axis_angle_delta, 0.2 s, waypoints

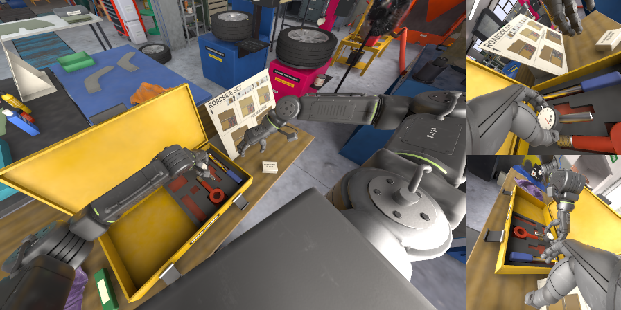R 379 -285 951, 0 0 -100, 35 94 0, 62, tips 13 2 104, 20 76 105, 5 77 105, -8 34 55, -18 33 50. L 451 -105 896, 0 2 -100, -72 70 1, 38, tips 14 -12 105, 20 -62 105, 5 -63 105, -9 -36 47, -18 -35 43. Base. Head -31 54. Camera 116 -41 1413, 50 -31 -81, -52 -85 0

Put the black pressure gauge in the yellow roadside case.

right position: 0.0 0.0 0.0; thumb: 0.0 0.0 0.0; middle: 0.0 0.0 0.0; ring: 0.0 0.0 0.0; little: 0.1 0.0 -0.1
left position: 0.8 -2.6 -2.0; rotation: -0.77 -0.13 -0.62 0.8; gripper: 2.4; thumb: 0.1 -1.6 -0.2; index: -0.1 0.8 -0.2; middle: 0.0 0.8 -0.2; ring: 0.0 0.1 0.0; little: 0.1 0.1 0.1
